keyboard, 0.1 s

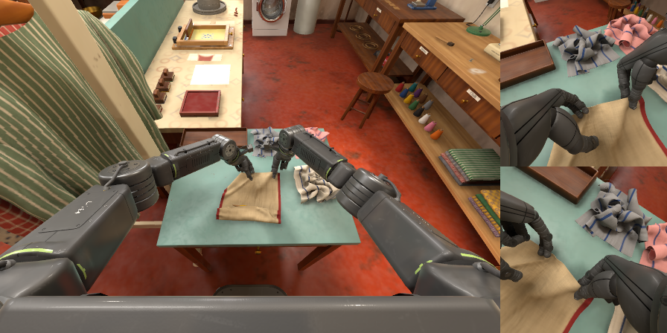R 96 662 428, -20 79 -58, 4 60 80, 0, tips 12 34 106, 20 41 105, 6 41 107, -8 36 47, -18 35 43. L 3 658 427, 44 78 -45, -3 -48 -87, 39, tips 13 -14 104, 20 -65 105, 6 -66 105, -8 -34 55, -18 -33 50. Base. Head 0 54. Camera 1498, 0 82 58, 100 0 0

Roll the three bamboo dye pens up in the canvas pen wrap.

L> s2 z10 thumb 0 2 0 index 0 -2 0 middle 0 -2 0
